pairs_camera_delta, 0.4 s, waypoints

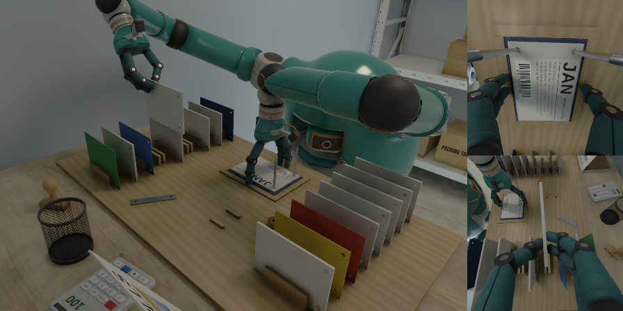R -202 -175 897, 44 90 -3, -71 32 -63, 0, tips 0 -8 144, 12 7 146, -12 8 146. L 86 35 936, -2 88 47, -72 31 -61, 115, tips 0 67 146, 12 -66 147, -12 -66 147. Base. Camera 512, 2 -88 -48

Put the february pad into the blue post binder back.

R: position x=-38 y=+48 z=+68 thumb thumb_x=+0 thumb_y=+22 thumb_z=-13 index index_x=+0 index_y=-19 index_z=-10 middle middle_x=+0 middle_y=-17 middle_z=-8 | L: position x=-8 y=-111 z=-74 rotation rx=-11.7 ry=-6.4 rz=+10.5 grip=+1 thumb thumb_x=+0 thumb_y=+0 thumb_z=-1 index index_x=+0 index_y=+0 index_z=-1 middle middle_x=+0 middle_y=+0 middle_z=-1
